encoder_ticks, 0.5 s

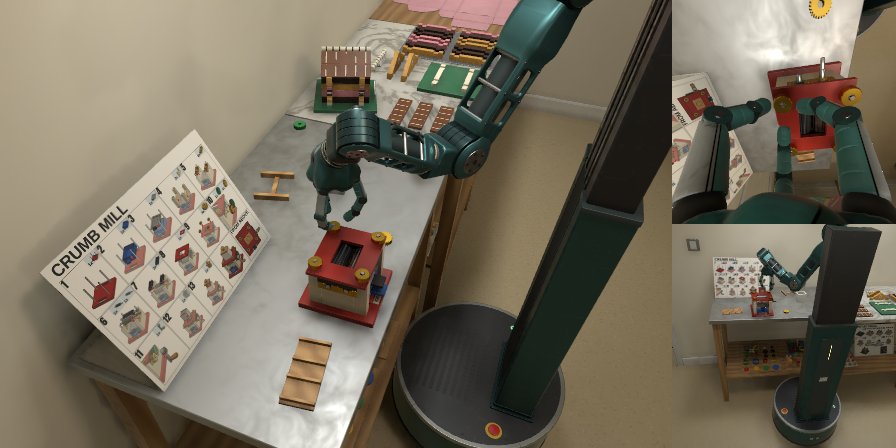R joints -54 24 100 -45 -115 -115, 380 287 1021, 0 0 -100, -82 57 0, 36, tips 0 -26 153, 22 13 153, -23 13 153. Torso joints 797. Base. Camera 89 965 1700, 28 -67 -69, -92 -39 0
1438,2322,3187,1535,745,740,36,0,-26,153,22,13,153,-23,13,153,797,0,0,2048

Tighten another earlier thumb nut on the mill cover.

1437,2304,3153,1550,781,779,36,0,-27,153,22,13,153,-22,13,153,797,0,0,2048
